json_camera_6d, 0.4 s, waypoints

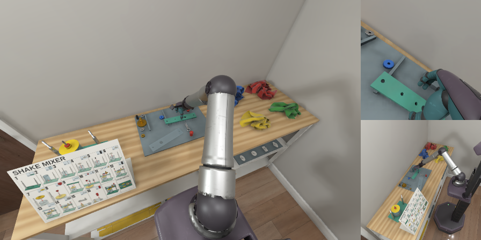R -5 -41 1051, -5 67 74, -35 -71 62, 59, tips 15 10 125, 24 84 126, 6 84 126, -10 40 66, -22 39 60. Base. Camera 834, 0 -66 -75
{"arm": {"position": [-0.005, -0.041, 1.051], "rotation": [-0.937, 0.229, -0.264, -0.347, -0.708, 0.616], "gripper": 0.059, "thumb": [0.015, 0.010, 0.125], "index": [0.024, 0.084, 0.126], "middle": [0.006, 0.084, 0.126], "ring": [-0.010, 0.040, 0.066], "little": [-0.022, 0.039, 0.060]}, "base": [0.000, 0.000, 0.000]}

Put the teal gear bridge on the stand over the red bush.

{"arm": {"position": [0.002, -0.018, 1.082], "rotation": [-0.942, 0.211, -0.261, -0.331, -0.719, 0.612], "gripper": 0.059, "thumb": [0.015, 0.010, 0.125], "index": [0.024, 0.084, 0.126], "middle": [0.006, 0.084, 0.126], "ring": [-0.010, 0.040, 0.065], "little": [-0.022, 0.039, 0.060]}, "base": [0.000, 0.000, 0.000]}
